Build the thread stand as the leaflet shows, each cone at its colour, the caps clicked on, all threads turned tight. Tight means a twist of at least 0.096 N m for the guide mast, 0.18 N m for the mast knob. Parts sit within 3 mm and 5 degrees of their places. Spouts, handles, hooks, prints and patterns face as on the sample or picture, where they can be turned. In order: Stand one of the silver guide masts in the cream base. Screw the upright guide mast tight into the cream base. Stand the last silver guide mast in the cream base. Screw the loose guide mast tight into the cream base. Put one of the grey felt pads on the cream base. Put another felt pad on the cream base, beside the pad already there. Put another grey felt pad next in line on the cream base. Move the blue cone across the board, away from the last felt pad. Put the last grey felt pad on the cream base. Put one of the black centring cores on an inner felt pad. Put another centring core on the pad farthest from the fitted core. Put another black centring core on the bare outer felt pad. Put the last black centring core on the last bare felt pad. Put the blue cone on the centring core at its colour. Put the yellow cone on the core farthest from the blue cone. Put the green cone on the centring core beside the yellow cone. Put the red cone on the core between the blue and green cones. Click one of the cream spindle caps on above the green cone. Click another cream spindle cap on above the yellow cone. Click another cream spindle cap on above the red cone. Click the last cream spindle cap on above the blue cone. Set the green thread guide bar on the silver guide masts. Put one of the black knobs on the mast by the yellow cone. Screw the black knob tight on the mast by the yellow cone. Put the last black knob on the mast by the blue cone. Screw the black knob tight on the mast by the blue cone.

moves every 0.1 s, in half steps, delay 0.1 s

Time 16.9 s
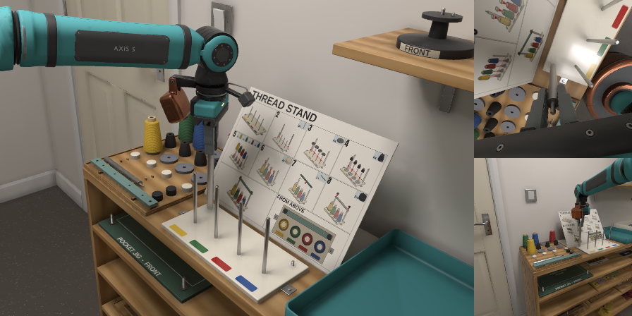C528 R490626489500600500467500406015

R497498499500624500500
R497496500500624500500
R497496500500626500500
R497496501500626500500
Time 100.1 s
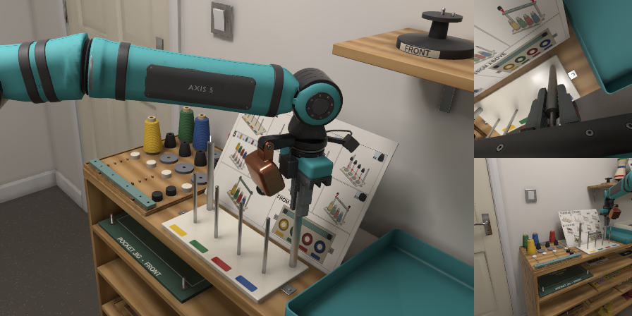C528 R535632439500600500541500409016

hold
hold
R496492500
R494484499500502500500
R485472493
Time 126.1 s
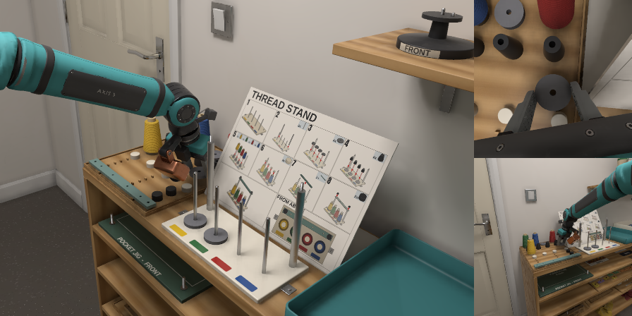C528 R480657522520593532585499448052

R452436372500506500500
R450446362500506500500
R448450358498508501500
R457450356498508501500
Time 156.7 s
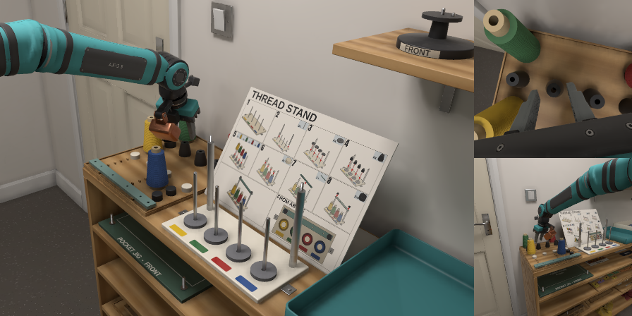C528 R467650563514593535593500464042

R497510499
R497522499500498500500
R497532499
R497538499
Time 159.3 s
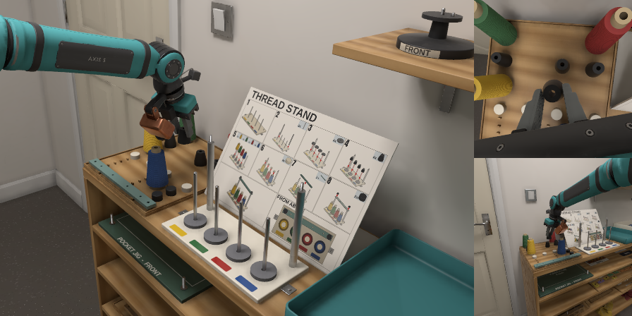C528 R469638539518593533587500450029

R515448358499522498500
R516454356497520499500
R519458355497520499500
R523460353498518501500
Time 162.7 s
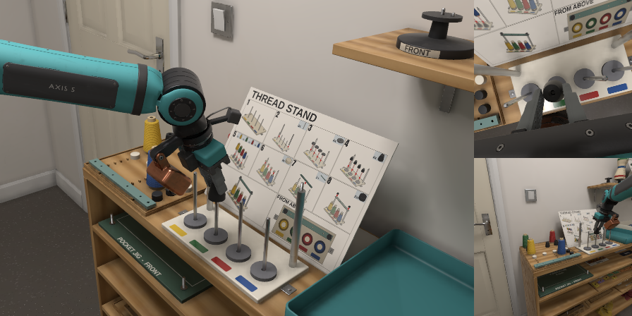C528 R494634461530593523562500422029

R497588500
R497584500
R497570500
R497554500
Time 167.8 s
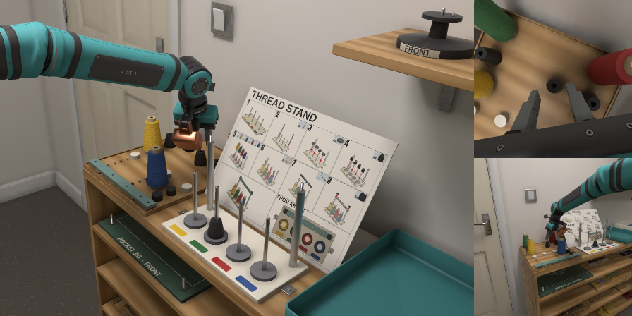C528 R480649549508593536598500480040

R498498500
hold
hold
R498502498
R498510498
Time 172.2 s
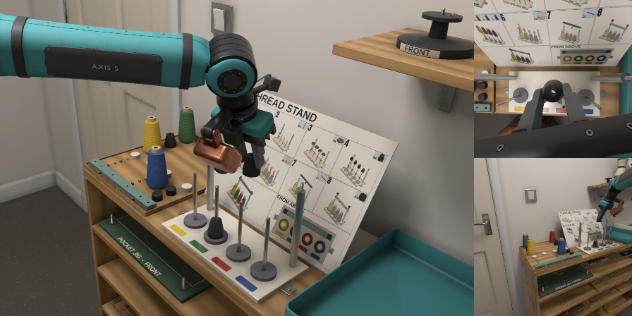C528 R512615454522592532581501442029

R530532404499512498500
R523526429500510500500
R515518452
R508508475
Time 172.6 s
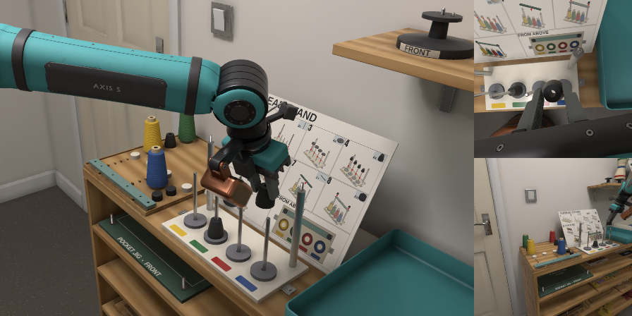C528 R518621436525592530576500436029

R501502489499502498500
hold
hold
R497496500
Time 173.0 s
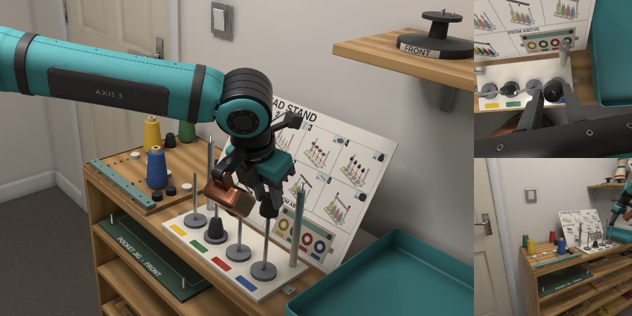C528 R520623433525592529575500434029

hold
R497498500
R497502500
R497510500
R497516500
R497528500
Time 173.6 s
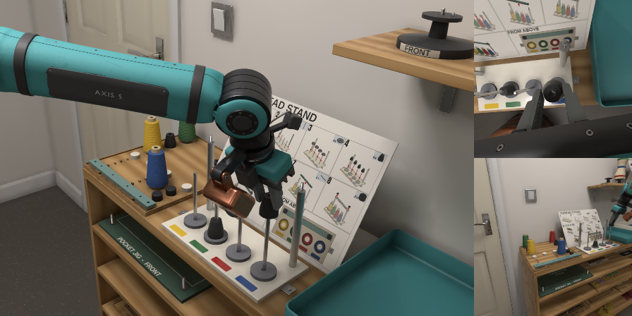C528 R519623433525592529575500434029

R497538500
R497554500
R499566498
R497578500
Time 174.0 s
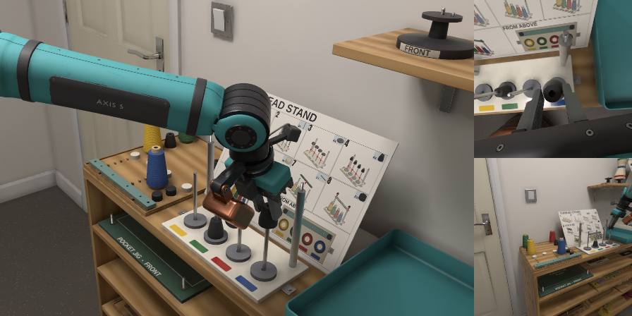C528 R520630433525592529575500434029

R499584498
R497586500
R496582498
R496568498
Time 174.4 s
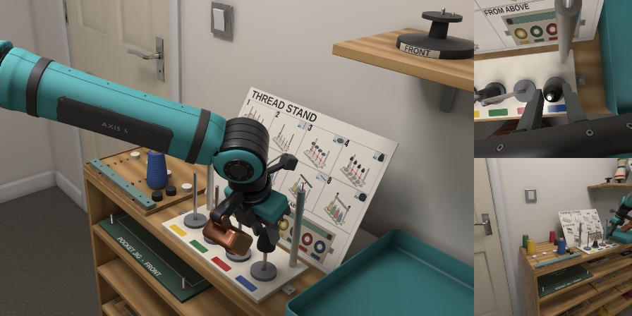C528 R520645433525592529575500434029

R497550500
R497532500
R497516500
hold
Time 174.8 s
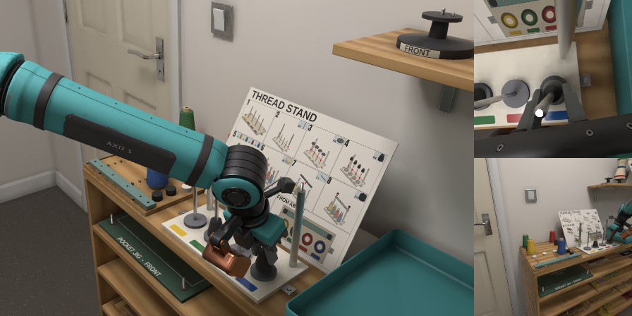C528 R520655433525592529575500434029

R499500498
hold
hold
R497498500500500500510
hold
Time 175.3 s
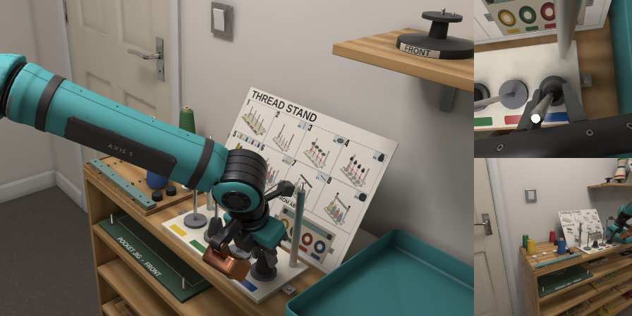C528 R520656433525592529575500434029

hold
hold
R497492500
R496482498
R492464494500496500500
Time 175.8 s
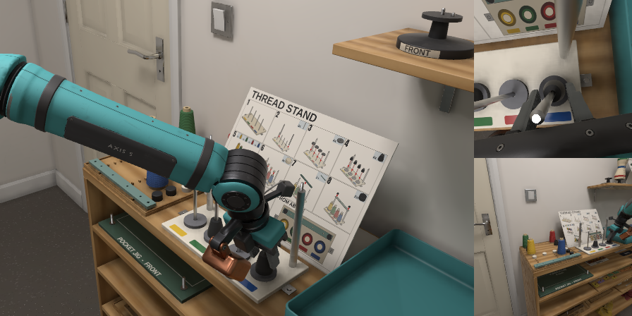C528 R520656433525592529575500434039

R488440486500490500500
R482414479500482500500
R474392472500474500500
R466384473500462500500
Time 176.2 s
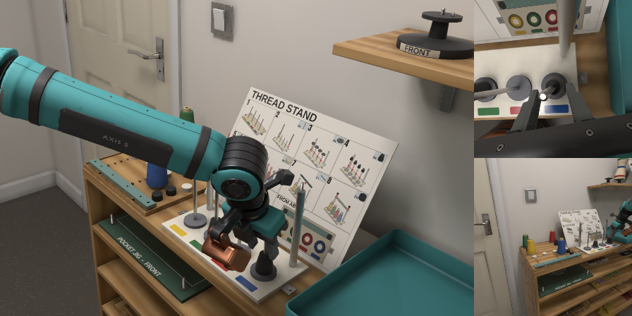C528 R518648432524592530579500438039

R460390482500450500500
R455404500500434500503
R450424522500418500500
R447438539500404500500
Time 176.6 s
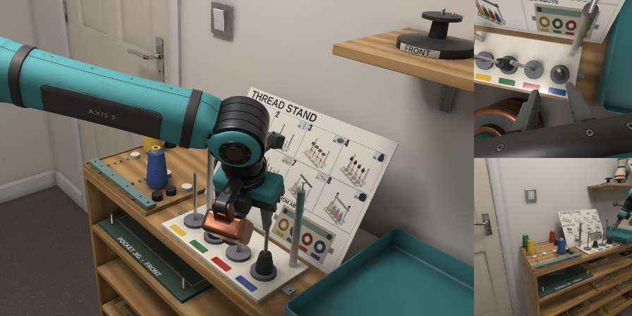C528 R512629428515593535593500462043

R444450552501394502500
R442454559502388502500
R441456561502386502500
R443458561502384500500
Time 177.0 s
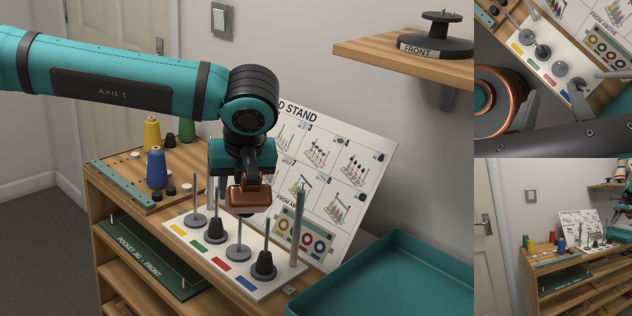C528 R503620436492593537598500522042

R446460562500386500500
R452462564502386501500
R461466568501386501500
R475470569501386502500
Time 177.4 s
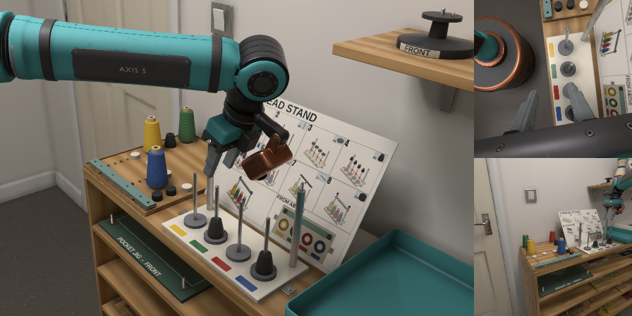C528 R494613447470593523561500580042

R483474572501386502500
R489476573500386500500
R491478574500386500500
R492484578500386500500
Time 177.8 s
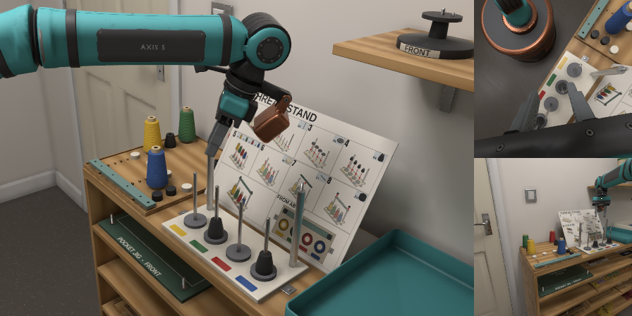C528 R490608460462592498495500600042

R492490582500388500500
R493506588502388501500
R494520596502386501500
R495534604501386501500
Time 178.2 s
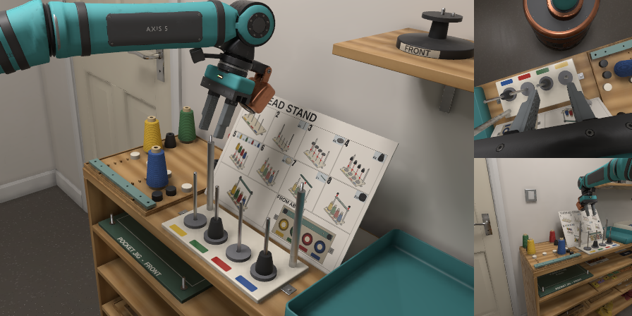C528 R490607474472592474433500574042

R495542608500386500500
R495548611502386499500
R495548611502386499500
R497550609502388500500
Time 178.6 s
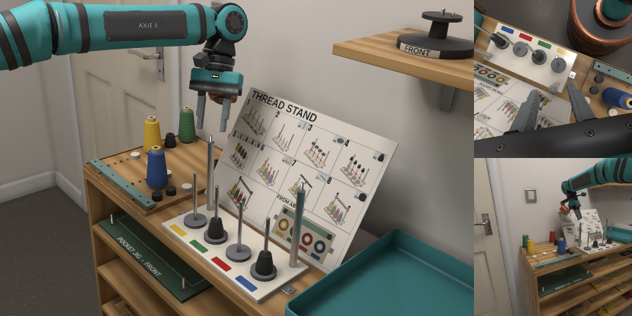C528 R489614493495592462401500513042

R498556606502392500500
R501564600502398500500
R504572594503404499500
R507582587503410499500
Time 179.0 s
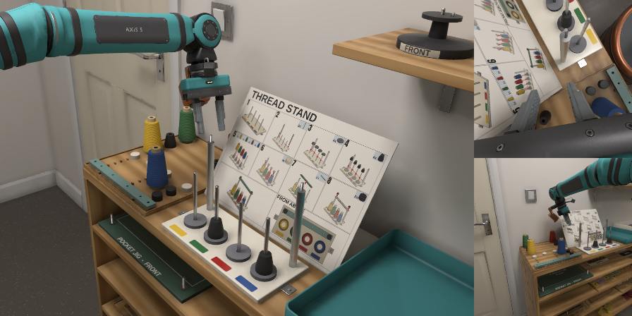C528 R489624511519592467414499449042

R511588583503416500500
R512588577501422501500
R512582571503428500500
R507568558503440501500
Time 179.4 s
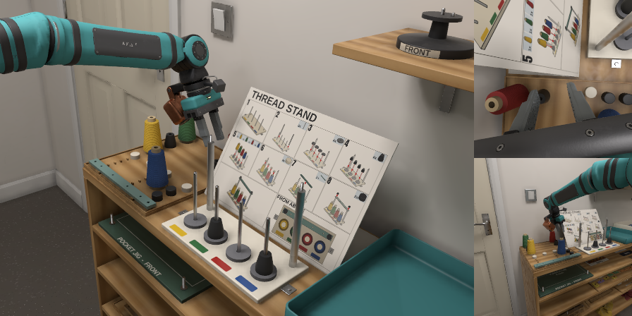C528 R491639527533593481451499413042

R505548542502458499500
R504530524502474499500
hold
hold
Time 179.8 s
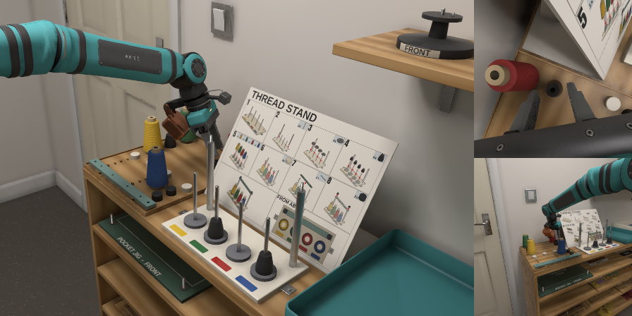C528 R492649535537593491479499402042

hold
hold
hold
R498502498
R498510498
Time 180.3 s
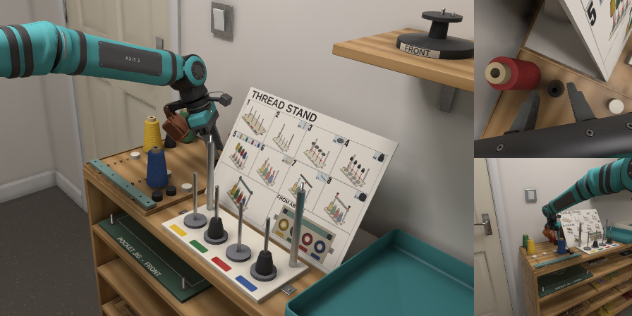C528 R492650536537593493481500402042

R498524498
R498534498
R498538498
R498538498
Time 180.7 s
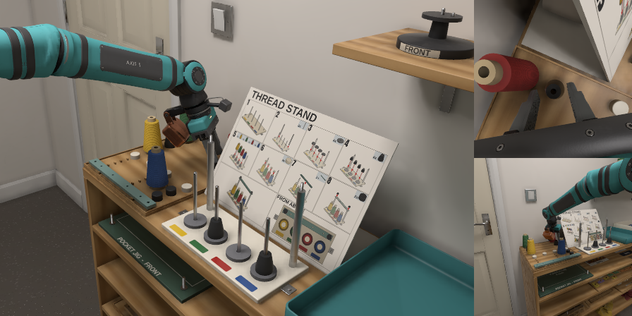C528 R492655536537593493481500402042

R498528498
R498518500
hold
hold
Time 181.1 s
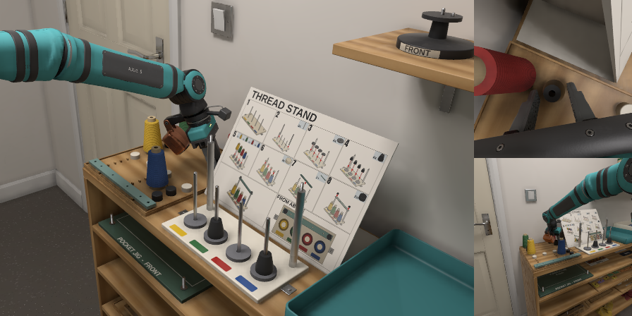C528 R492660536537593493481500402042

hold
hold
R498498498500500500482
hold
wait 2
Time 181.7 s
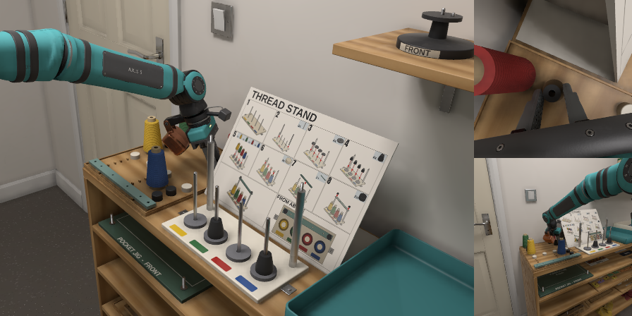C528 R492660536537593493481500402030

R498492498
R498484498500500500493
R496466493500500500504
R493446485
R484426469
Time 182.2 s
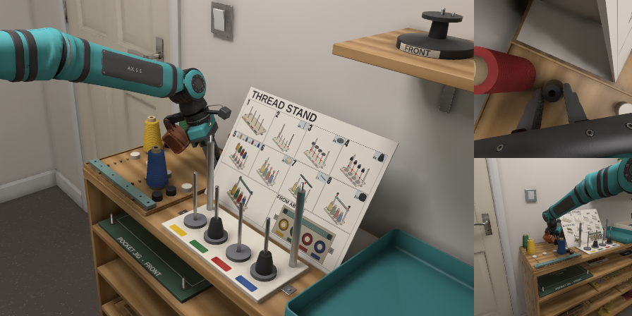C528 R492658535537593493481500402030

R473410448
R463404428
R456402411
R454406399
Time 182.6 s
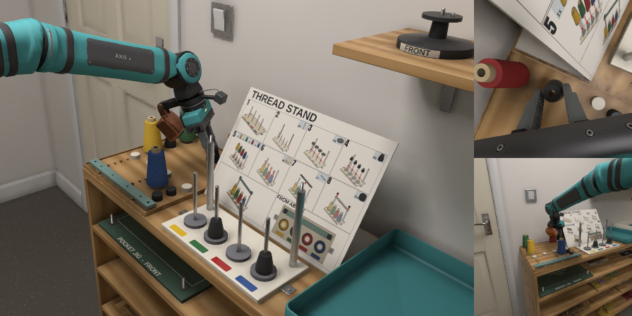C528 R489644528537593493481500402030

R455412393
R459420386
R466428378
R477440372
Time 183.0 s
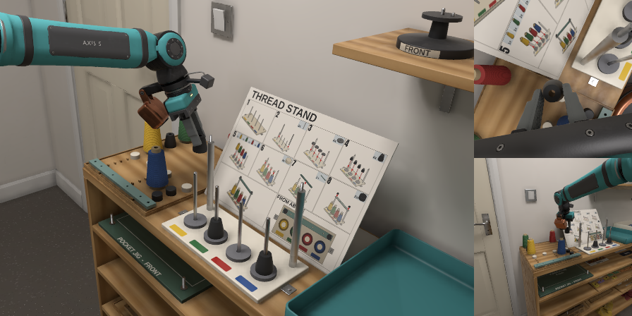C528 R481629510537593493481501402030

R489456370
R501476380
R512494392
R516506415
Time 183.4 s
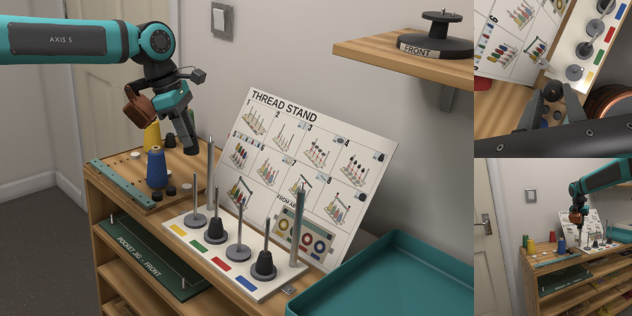C528 R478620487537593494481501402030

R515510442
R512508467
R505504485
hold
